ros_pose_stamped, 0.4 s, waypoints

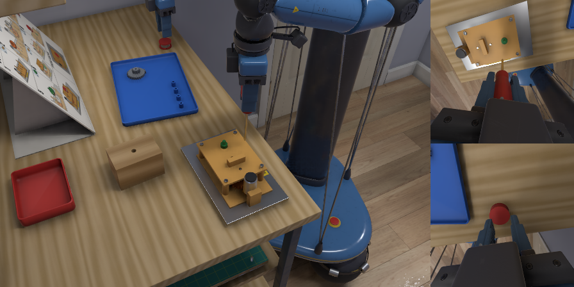R 20 -517 55, 0 0 -100, -69 -72 0, 30. L 414 -139 188, 0 0 -100, -93 -35 0, 27. Base. Camera 1045 14 723, -66 -23 -72, -34 94 0
right_pose: {position: {x: 0.0201, y: -0.5167, z: 0.0547}, orientation: {x: 0.928, y: -0.373, z: 0.000, w: 0.001}}
right_gripper: {position: 0.0300}
left_pose: {position: {x: 0.4140, y: -0.1389, z: 0.1875}, orientation: {x: -0.823, y: 0.568, z: -0.001, w: 0.000}}
left_gripper: {position: 0.0267}
base: {forward: 0.0000, left: 0.0000, turn_left: 0.000}

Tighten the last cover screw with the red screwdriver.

right_pose: {position: {x: 0.0201, y: -0.5167, z: 0.0547}, orientation: {x: 0.928, y: -0.373, z: -0.001, w: 0.001}}
left_pose: {position: {x: 0.4388, y: -0.1127, z: 0.1873}, orientation: {x: -0.990, y: 0.138, z: 0.000, w: 0.000}}
left_gripper: {position: 0.0003}
base: {forward: 0.0000, left: -0.0001, turn_left: 0.000}
